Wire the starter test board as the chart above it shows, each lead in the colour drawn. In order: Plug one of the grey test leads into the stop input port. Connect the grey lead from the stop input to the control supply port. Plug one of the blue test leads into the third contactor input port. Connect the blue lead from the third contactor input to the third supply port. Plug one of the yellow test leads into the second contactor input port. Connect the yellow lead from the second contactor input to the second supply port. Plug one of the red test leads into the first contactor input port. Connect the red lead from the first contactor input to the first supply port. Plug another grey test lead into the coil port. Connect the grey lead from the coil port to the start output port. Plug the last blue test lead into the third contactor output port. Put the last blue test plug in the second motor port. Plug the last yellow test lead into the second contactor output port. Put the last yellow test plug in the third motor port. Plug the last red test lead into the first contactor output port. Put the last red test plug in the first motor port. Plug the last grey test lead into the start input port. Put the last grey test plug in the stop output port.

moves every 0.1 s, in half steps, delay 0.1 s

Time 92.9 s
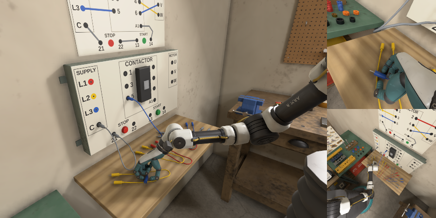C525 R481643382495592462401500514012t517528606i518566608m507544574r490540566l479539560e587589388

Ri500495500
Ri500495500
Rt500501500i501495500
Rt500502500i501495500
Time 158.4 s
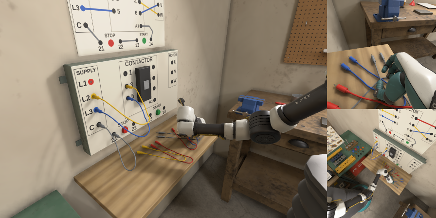C525 R540632461486586549596500528012t518528606i518566608m506543574r490541566l478539560e588585385

R497500502 B528484501
B535480501
B537479501
B532481501
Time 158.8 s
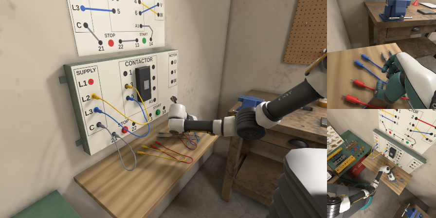C525 R528632469486586548596500528012t518528606i518566608m506543574r490541566l478539560e577585392

B522487501
B510494501
hold
hold
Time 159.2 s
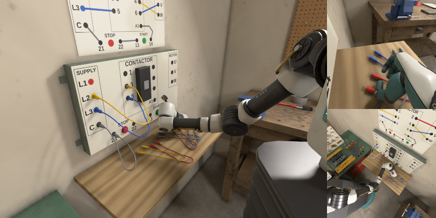C525 R519633475486586548596500528012t518528606i518566608m506543574r490541566l478539560e570585399

hold
hold
hold
hold
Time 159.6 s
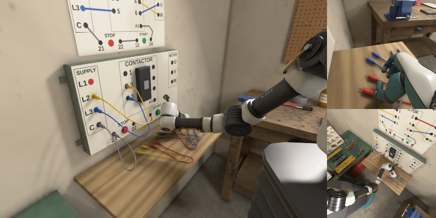C525 R521632474486586548596500528012t518528606i518566608m506543574r490541566l478539560e569585398

hold
R502494496500500500500
hold
hold
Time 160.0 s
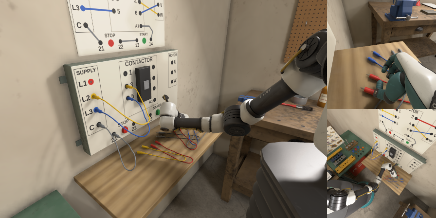C525 R520632474486586548596500528012t518528606i518566608m506543574r490541566l478539560e569585398

hold
R502498499
hold
hold
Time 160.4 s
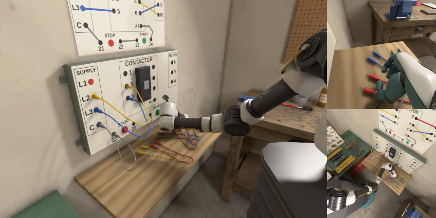C525 R520632474486587548596500528012t518528606i518566608m506543574r490541566l478539560e569585398

hold
R506514506500506500500
R507532517500510500500
R508542523500512500500
R510536522500510500500
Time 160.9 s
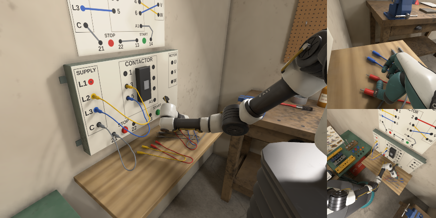C525 R521636476488587548597500525012t518528606i518566608m506543574r490541566l478539560e566584398

R517522513
R522508506500502500500
R523502501t499500501
R521504500
